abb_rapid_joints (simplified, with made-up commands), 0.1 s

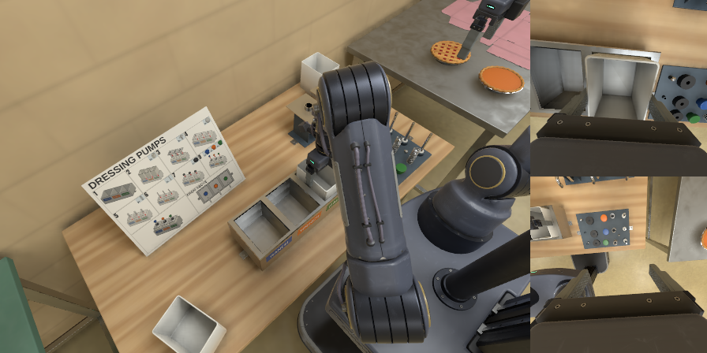R joints 26 -10 2 93 -18 88 -24, 295 -423 459, 0 0 -100, 0 -100 0, 110. L joints -39 57 -7 97 -17 38 49, 409 -54 135, 0 0 -100, 0 -100 0, 100. Torso joints 587. Base. Camera 104 392 906, 45 -33 -83, -65 -76 -5
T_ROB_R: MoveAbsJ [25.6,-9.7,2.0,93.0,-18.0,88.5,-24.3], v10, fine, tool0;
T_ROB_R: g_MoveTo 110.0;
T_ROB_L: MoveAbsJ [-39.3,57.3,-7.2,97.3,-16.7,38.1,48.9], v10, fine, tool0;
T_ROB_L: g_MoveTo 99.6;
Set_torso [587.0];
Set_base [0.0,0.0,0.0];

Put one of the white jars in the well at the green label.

T_ROB_L: MoveAbsJ [-39.0,58.5,-7.5,97.3,-16.8,36.8,49.0], v80, fine, tool0;
T_ROB_L: g_MoveTo 90.0;
